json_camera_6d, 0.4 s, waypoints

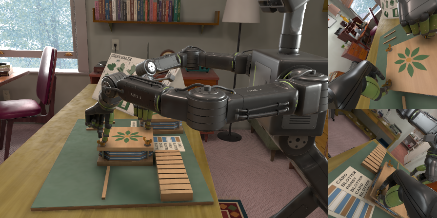R -62 60 1147, -5 95 31, 5 31 -95, 3, tips 14 34 124, 16 60 125, 7 44 66, -10 42 59, -22 41 53. L -204 90 991, -11 96 25, 55 27 -79, 10, tips 15 -29 124, 15 -64 126, 6 -43 72, -10 -40 66, -21 -39 59. Base. Camera 508, 2 -95 -31
{"right": {"position": [-0.062, 0.060, 1.147], "rotation": [0.997, 0.035, 0.067, 0.053, 0.309, -0.950], "gripper": 0.003, "thumb": [0.014, 0.034, 0.124], "index": [0.016, 0.060, 0.125], "middle": [0.007, 0.044, 0.066], "ring": [-0.010, 0.042, 0.059], "little": [-0.022, 0.041, 0.053]}, "left": {"position": [-0.204, 0.090, 0.991], "rotation": [0.827, -0.048, 0.561, 0.552, 0.266, -0.790], "gripper": 0.010, "thumb": [0.015, -0.029, 0.124], "index": [0.015, -0.064, 0.126], "middle": [0.006, -0.043, 0.072], "ring": [-0.010, -0.040, 0.066], "little": [-0.021, -0.039, 0.059]}, "base": [0.000, 0.000, 0.000]}

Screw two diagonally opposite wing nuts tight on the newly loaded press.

{"right": {"position": [-0.061, 0.060, 1.148], "rotation": [0.997, 0.037, 0.067, 0.052, 0.310, -0.949], "gripper": 0.000, "thumb": [0.019, 0.045, 0.121], "index": [0.017, 0.051, 0.122], "middle": [0.007, 0.045, 0.062], "ring": [-0.010, 0.043, 0.056], "little": [-0.022, 0.042, 0.051]}, "left": {"position": [-0.204, 0.083, 0.990], "rotation": [0.281, -0.237, 0.930, 0.959, 0.103, -0.264], "gripper": 0.010, "thumb": [0.015, -0.030, 0.124], "index": [0.015, -0.064, 0.126], "middle": [0.006, -0.043, 0.074], "ring": [-0.010, -0.041, 0.066], "little": [-0.021, -0.039, 0.060]}, "base": [0.000, 0.000, 0.000]}
